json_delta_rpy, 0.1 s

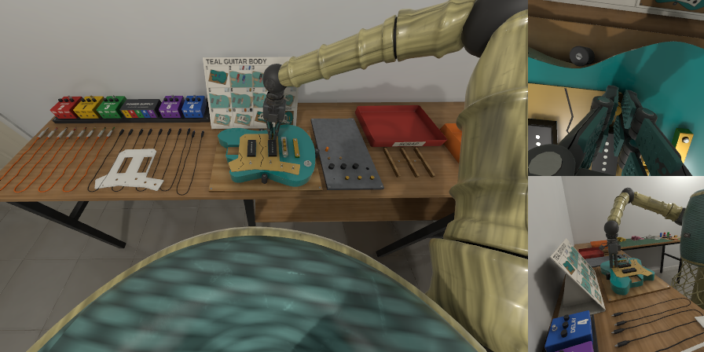R 735 42 82, 0 0 -100, -5 -100 0, 8. Base. Head 7 55. Camera 123 8 635, 57 7 -82, 12 -99 0

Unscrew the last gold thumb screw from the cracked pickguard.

{"arm": {"rotation": {"roll": 0.0, "pitch": 0.2, "yaw": 11.5}, "grip": 0.00}}
